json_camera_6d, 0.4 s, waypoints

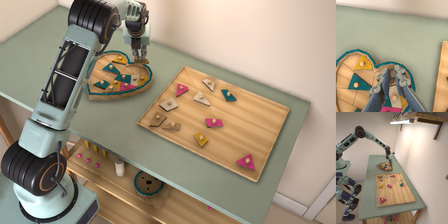R -112 -229 1347, -1 34 94, 100 6 -1, 13. Base. Camera 974, 4 -66 -75
{"arm": {"position": [-0.112, -0.229, 1.347], "rotation": [0.057, -0.939, 0.340, 0.998, 0.057, -0.009], "gripper": 0.013}, "base": [0.000, 0.000, 0.000]}

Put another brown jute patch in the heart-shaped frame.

{"arm": {"position": [-0.208, -0.274, 1.383], "rotation": [-0.356, -0.895, 0.270, 0.918, -0.280, 0.282], "gripper": 0.000}, "base": [0.000, 0.000, 0.000]}
